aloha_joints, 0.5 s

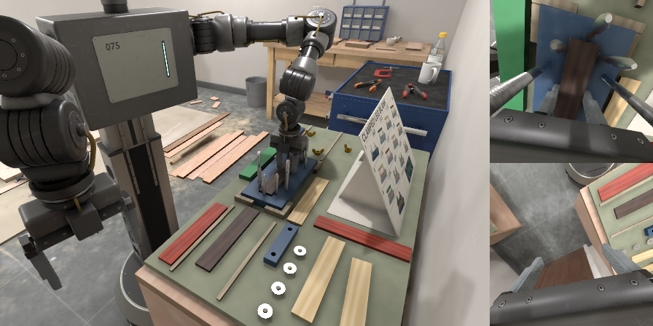R joints 120 35 -126 98 -70 22 149, 547 -313 249, 0 0 -100, 0 100 0, 110. L joints 96 44 -123 120 -62 -10 87, 422 307 62, 0 0 -100, 97 25 0, 44. Torso joints 780. Base. Camera 918 -343 600, -62 57 -54, 69 73 -2
[1.673, 0.764, -2.153, 2.087, -1.084, -0.176, 1.511, 0.40, 2.095, 0.605, -2.192, 1.703, -1.213, 0.382, 2.604, 1.00, 0.780, 0.000, 0.000, 0.000]

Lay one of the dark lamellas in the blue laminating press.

[1.672, 0.763, -2.153, 2.088, -1.084, -0.178, 1.512, 0.53, 2.096, 0.605, -2.192, 1.704, -1.214, 0.382, 2.605, 1.00, 0.780, 0.000, 0.000, 0.000]
